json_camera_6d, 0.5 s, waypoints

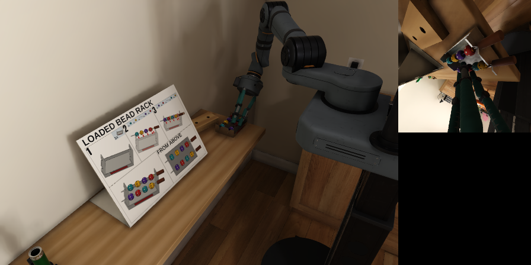R 160 -49 1254, -37 93 -6, 42 23 88, 25. Base. Camera 724, -2 -82 -57
{"arm": {"position": [0.160, -0.049, 1.254], "rotation": [-0.828, -0.301, 0.474, 0.421, 0.226, 0.879], "gripper": 0.025}, "base": [0.000, 0.000, 0.000]}

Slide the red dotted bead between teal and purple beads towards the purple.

{"arm": {"position": [0.151, -0.042, 1.244], "rotation": [-0.828, -0.304, 0.471, 0.420, 0.222, 0.880], "gripper": 0.040}, "base": [0.000, 0.000, 0.000]}
